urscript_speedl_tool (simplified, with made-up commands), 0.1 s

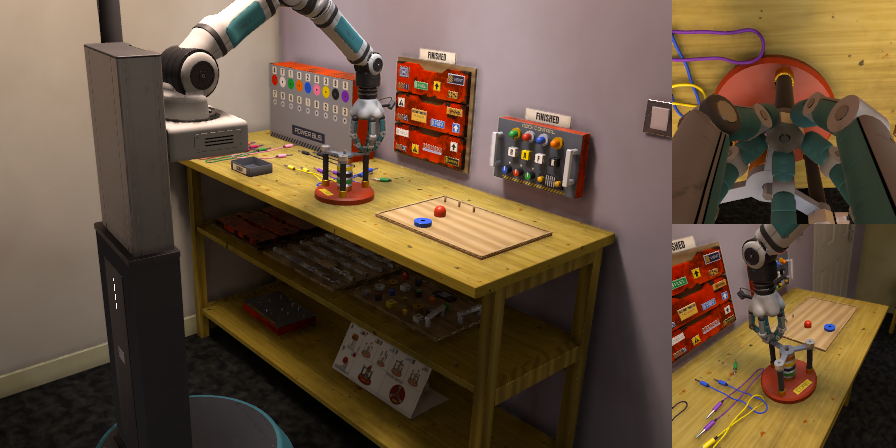R 100 547 2184, 0 100 0, -30 0 -96, 24, tips 0 -19 147, 20 -6 148, 12 17 147, -12 16 147, -20 -7 148. Base. Camera 704, 0 35 94, 100 -1 0

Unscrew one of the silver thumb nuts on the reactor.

speedl(in_tool([0.004, 0.000, -0.003, 0.00, 0.01, -1.98]), a=5)
rq_move(240)
set_thumb([0.000, 0.012, -0.023])
set_index([-0.052, 0.017, -0.026])
set_middle([-0.031, -0.050, -0.018])
set_ring([0.031, -0.044, -0.022])
set_little([0.057, 0.023, -0.028])
set_base([0.000, 0.000, 0.00])
